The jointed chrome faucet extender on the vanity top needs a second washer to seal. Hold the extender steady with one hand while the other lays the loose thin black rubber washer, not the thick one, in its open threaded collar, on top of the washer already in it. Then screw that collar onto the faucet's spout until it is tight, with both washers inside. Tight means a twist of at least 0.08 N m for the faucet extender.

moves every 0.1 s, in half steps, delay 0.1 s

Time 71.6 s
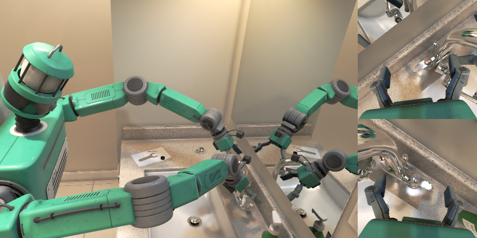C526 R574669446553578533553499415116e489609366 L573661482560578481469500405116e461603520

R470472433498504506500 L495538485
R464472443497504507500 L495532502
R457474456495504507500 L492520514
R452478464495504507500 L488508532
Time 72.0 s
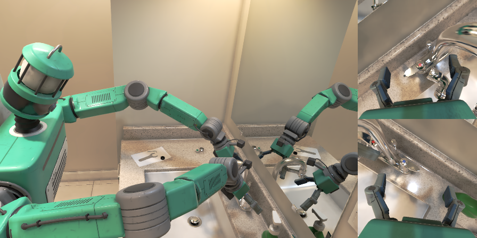C526 R569664432551580531551500414116e487601352 L573668477560578481469500405116e462607518

R447482471495504507500 L480500546e495496530
R446488479495504507500e486474480 L466496560501500503500e485482546
R445492487497504507500e488476487 L449496566502500505500e475474559
R445496492497506507500 L429496567503498508500e465460564
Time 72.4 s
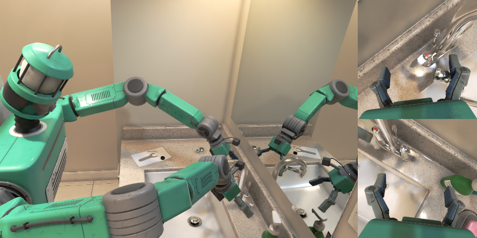C526 R559661425549583527548500413116e483594344 L569670485559578481469500405116e459604525

R446498495495506507500 L411496558502498511500e458450559
R449496498495504507500 L396498525503500514500
R451498494497504507500 L392496497505498515500
R455498494498502506500 L400496466505498515500
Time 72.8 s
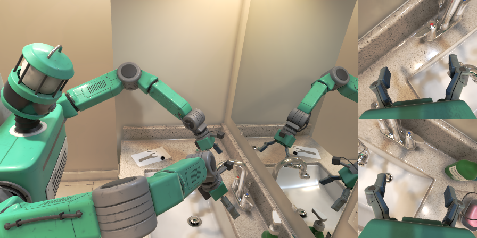C526 R548661423546586523545500411116e480588341 L551670496554582483470500405116e450591537

R459498495498502506500 L411498440505498515500
R464496499498504506500 L430498420504500512500
R467498502 L451498409503500510500
R472500506499502504500 L477498410502500507500e520492431
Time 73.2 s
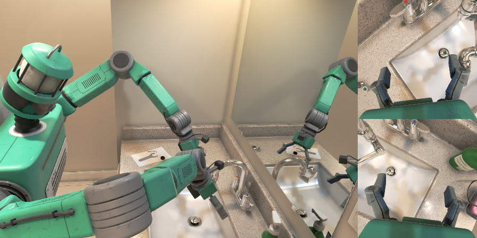C526 R539660422543588521543500410116e478585339 L533670485547587486472500404116e445579531

R481498512 L495498417e522504436
R483498521 L505496438
R484498530499500502500 L507498466
R487498544 L504494501
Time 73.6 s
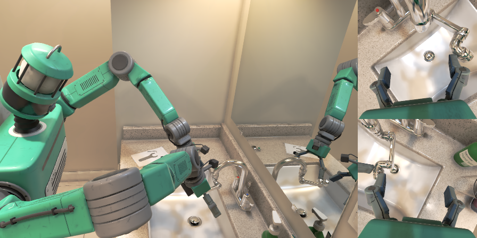C526 R534661425542589520542501409116e478584341 L531670467544589487472500404116e449577518

R490502554 L499492530
R489506556 L501486554499500497500
R491512552 L507480567500500496500
R495526535 L517472568500500496500
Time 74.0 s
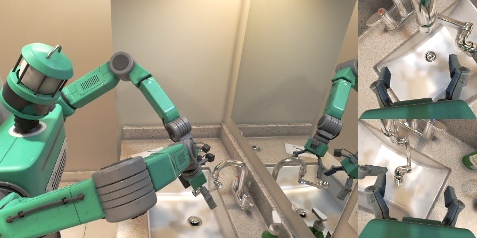C526 R532662435541589519542500409116e480584351 L532669472544589487472500404116e448578522

R498536516 L521472562498500495500
R499524504501500498500 L514482537
R498506499
hold
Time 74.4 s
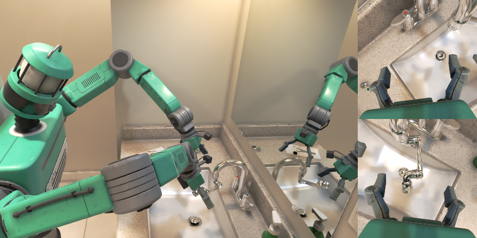C526 R532669440541589519542500409116e481587356 L536665484547587486472500404116e445579532

hold
hold
hold
R498506493 L515488516499502497500
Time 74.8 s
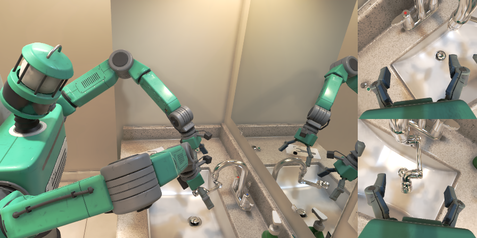C526 R532668440542589519542500409116e481587356 L536664484547587486472500404116e445579532

R499512485 L532478534500502496500
R505510470 L543478538498500493500
R513502456 L545484528498500493500
R529496440501498496500 L547488518498500493500
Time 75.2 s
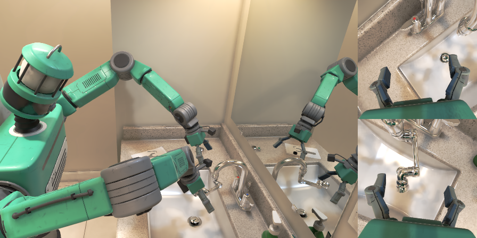C526 R533671436541589519542500409116e482588353 L542662490549586485471500404116e445582536

R548496435502496494500 L547492512498502493500
R572496440503494493500 L547494507498502493500
R591498453504492491500 L547496507497500492500
R600498480507492488500 L544496504497500492500
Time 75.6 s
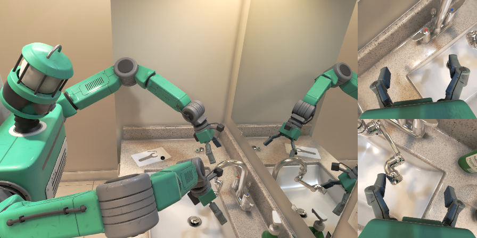C526 R544670424544587522544500410116e482590343 L552660494553583483470500405116e449589536

R603496505508492486500 L542496503498500493500
R597494537508492486500 L538496502498500493500
R586494561507492488500 L535496503498500493500
R566496581504492489500 L530496499
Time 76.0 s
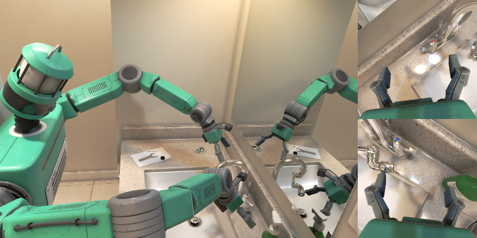C526 R566670425550582529550500413116e486601347 L562660494557580482470500405116e453596534

R543494594504494491500 L525496497498502495500
R516494594 L518496492
R495494586 L513496488500500496500
R486496565 L511496476
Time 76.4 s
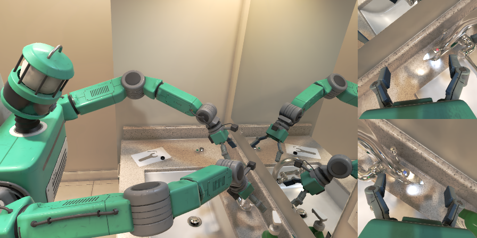C526 R577670443552579533554500416116e489610365 L569660494559578480469499405116e457601531

R485496539 L510498469
R489496502 L508500456
R492492471 L505500446
R491484445500502500500 L502506443
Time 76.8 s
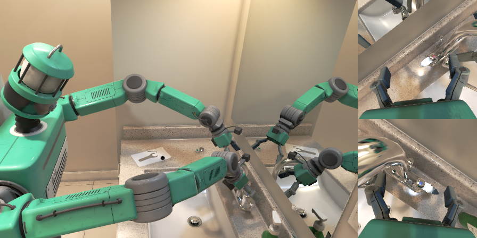C526 R574670452553578533553500415116e489611372 L572660488560578480469500405116e459603525

R487478433499502502500 L501512447
R478474429499502504500 L498526465e514522464
R470470433498502506500 L497536486
R461472445498504506500 L496530500
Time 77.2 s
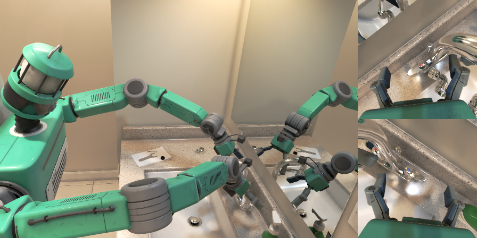C526 R572667438552579532552500415116e488604359 L573664478560578481469500405116e462605517

R458474454496504505500 L492520514
R452480464495504507500 L488508532
R448484474496504509500 L480500546499500502500
R445490481495504507500 L465496559501500503500
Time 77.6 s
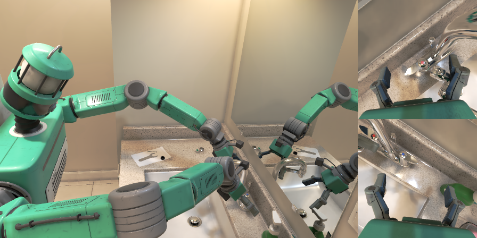C526 R564662427550581529550500413116e485596347 L572670480560578481469500405116e462606520

R446492486495506507500 L448496568502500505500
R446494490495506507500 L426496564503498508500
R446496495497504507500 L413496559505496510500
R449498498497504507500 L402498538504498512500e460442538
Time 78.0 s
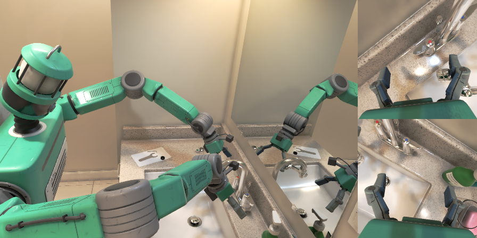C526 R553661423548584525546500411116e481590342 L561670491557580482469500405116e455598532

R451498499495504507500 L395500501502498516500
R455498496495504507500 L399498468505498515500
R459498495 L409496442505500515500
R464498499499502504500 L430498420504500512500
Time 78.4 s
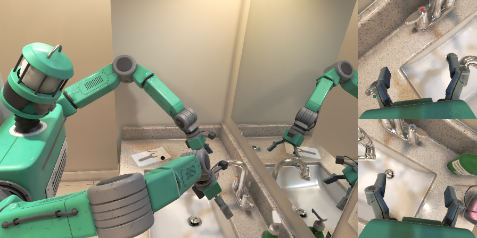C526 R543661422544587521544500410116e479586340 L540670493550585485471500404116e446584536

R467498502498502506500 L451498409503498510500
R474498507499502504500 L477498408
R481496512499502502500 L495498417501500503500
R483498521 L504498439
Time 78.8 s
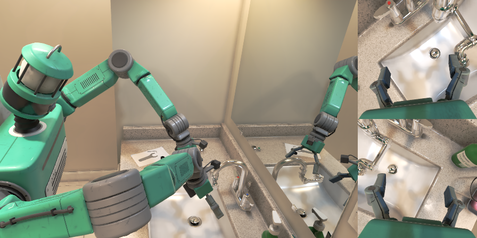C526 R536661423542589519542500409116e478584340 L530670475545588487472500404116e447577524

R484498530499500502500 L507498466
R485500544 L504496500e508508497
R488502553 L499492530
R491506558 L501484554499502497500
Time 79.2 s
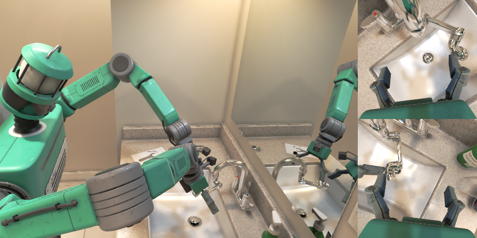C526 R533661429541589519542500409116e479583345 L532670466544589487472500404116e449578518

R493512553 L507478567
R495526535 L516474570500500496500
R497538514 L523472564498500495500
R499532497 L531472554498500495500
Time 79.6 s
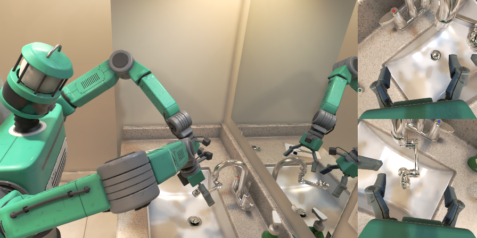C526 R532665439541589519542499409116e481585355 L534666479546588486472500404116e446578528

R501522485 L537474544498502493500
R506508468 L541478533498502493500
R512500453503500499500 L544484525498500493500
R529496440503498497500 L547488518498500493500
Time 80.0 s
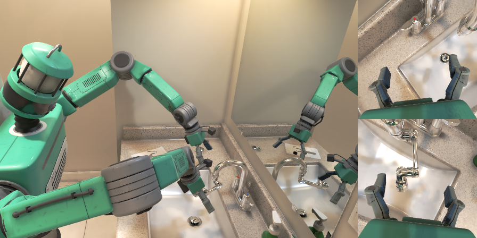C526 R533671437541589519542500409116e482587354 L542662490549586484470500404116e446582536

R549496433502496494500 L547490512498500493500
R572498440503494493500 L547494507498500493500
R590498455504494491500 L545496504498500493500
R600498480507492488500 L544496504498502493500
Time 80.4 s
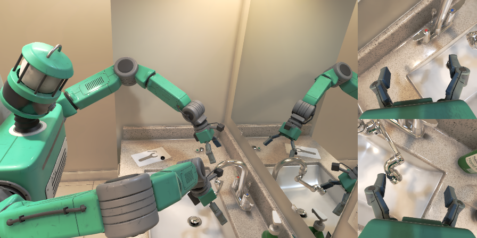C526 R544670424544587522545500410116e482590343 L552660494553583483470500404116e449589536

R603496505508492486500 L542496503498502493500
R598494535506492485500 L540496502498500493500
R586494561505492487500 L536496501498500493500
R565494583506492490500 L530496501498500493500
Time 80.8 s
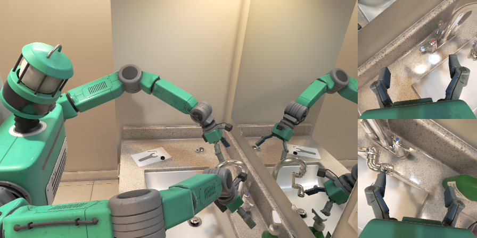C526 R566671425550582529550500413116e486600347 L562660494556580482469500405116e454596534

R542494593505494491500 L525496497498500495500
R516494594 L518496492
R497494587 L514498486499500497500
R486496565 L510496478500500496500
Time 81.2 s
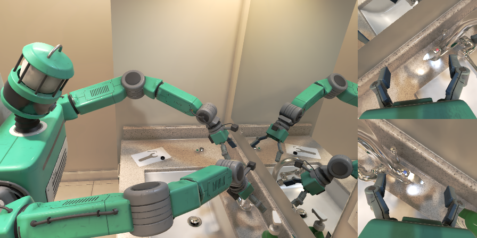C526 R577670443552579533553500416116e489610365 L569660494559579481469500405116e457601531

R483496539 L510498469
R489494502 L506498455
R494492472 L505500446
R493486446500502500500 L504506444
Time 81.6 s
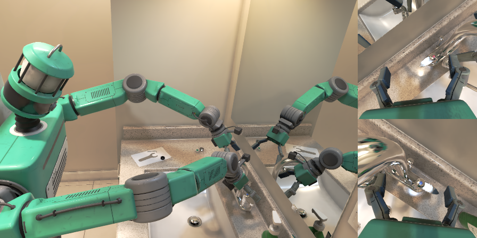C526 R574670452553578533553500415116e489610372 L572660488560578480469500405116e459602525

R487478433499502502500 L503512448
R478472429499502504500 L498526465e514522464
R471472435499502504500 L496534483
R478482462497502503500 L496522494
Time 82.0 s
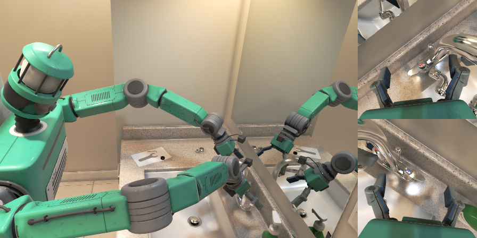C526 R572667439552579532552500415116e488604359 L573664478560578481469500405116e462605517

L496506500
hold
hold
hold
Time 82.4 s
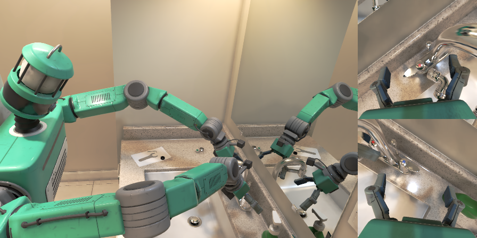C526 R570665433552580531551500414116e487601354 L573668477560578481469500405116e462606517

hold
L495496502
hold
hold
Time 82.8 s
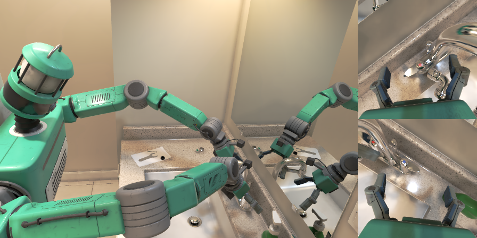C526 R570665434552580531551500414116e487601354 L573668477560578480469500405116e462606517

hold
R483492494499502502460 L495504507
R466490487499502504460 L492510514
R450486479498504506460 L487508527
R438482476498506506460 L480500542501500503500
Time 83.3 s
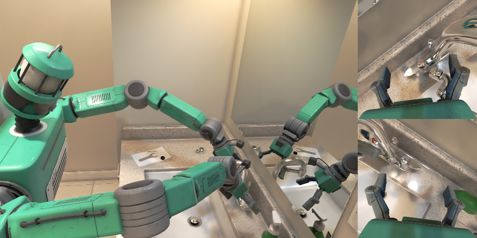C526 R567664432551581530551500414109e486599352 L573669479560578481469500405116e462606518

R426480487497506501460 L459496563500500504500
R418480501500506494462 L437496576502500505500
R426482525506506483500 L426496564502498507500
R442488544512504475500 L428498549503498508500
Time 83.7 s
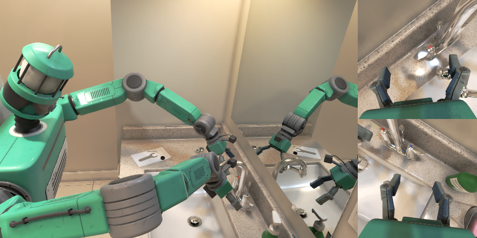C526 R553661429552581527547500412065e482589345 L564670490558579481469500405116e457600530

R456494554513502471500 L433502524503500510500
R462494554515502472500 L441500509503500510500
R464494548514502473500 L456498498503500508500e489478500
R468492544512502475500 L472494496
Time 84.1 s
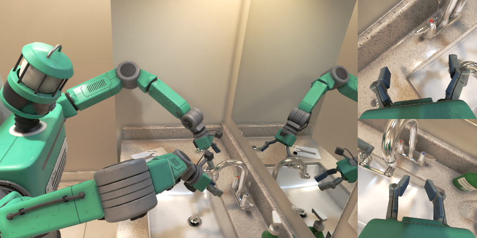C526 R542659439568565533544499410038e480585349 L550670497554583483470500405116e450591538

R473492537510502478500 L485478494
R477492532509502482500 L492460499499498502500
R479494528508502484500 L484442498501494503500
R483494523508500486500 L472432496501490503500
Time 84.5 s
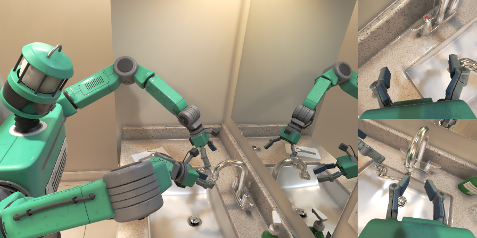C526 R536658448578551537543499410038e483590354 L547666496552584484471500404116e447587538

R486494514506500490500 L450428490502482505500
R488494508503500493500 L435432490501476509500
R492496503501500496500 L434438488501476509500
L442450491502480507500
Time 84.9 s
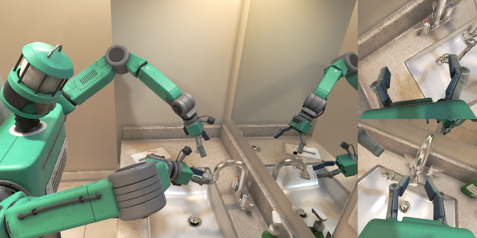C526 R533658452582543538543500410038e484592357 L537652495551586491483499401116e439573536

R500498500 L456462492502484507500
L470474495502488505500
L482484495e494490487
Le501498492
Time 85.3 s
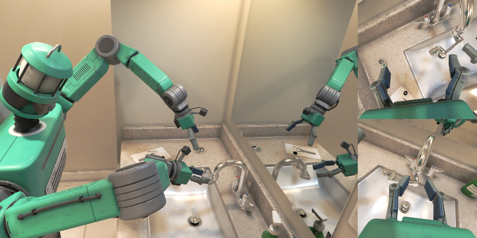C526 R533658452582542538543500409038e484593358 L528643493548588498495500400116e432564533

L498496499499500502500
hold
L498498499
hold
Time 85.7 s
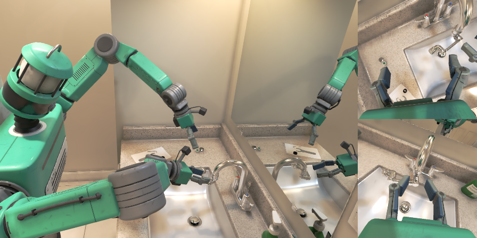C526 R533658452582542538543500409038e484593358 L527643493547588498496500400116e432564532

hold
L499498497
L500498496
hold
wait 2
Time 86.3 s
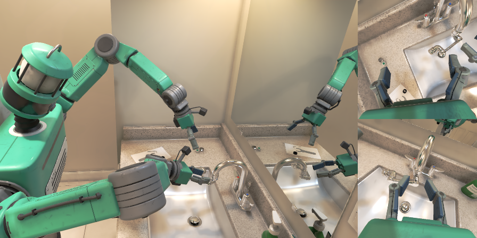C526 R533658452582543538542500409038e484593358 L527643493547588498496500400116e432564532

R511506504
R525516512
R532522517
R530520516501500498500
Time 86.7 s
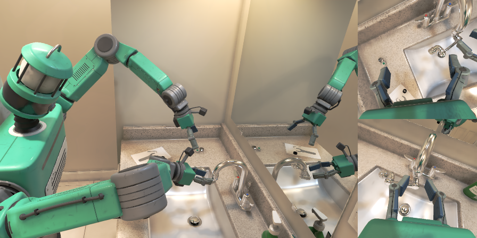C526 R537660454582543538542500409038e485595359 L527643493547588498496500400116e432564532

R524516511
R516510508
R509504505
hold
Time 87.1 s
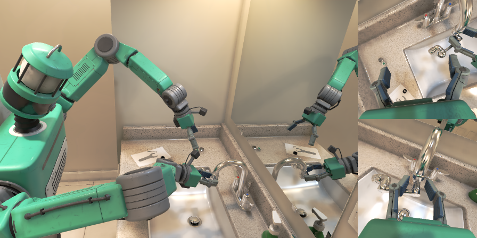C526 R542664457582542538542500409038e487599363 L527643493547588498496500400116e432564532

hold
hold
hold
R499496497500500500462
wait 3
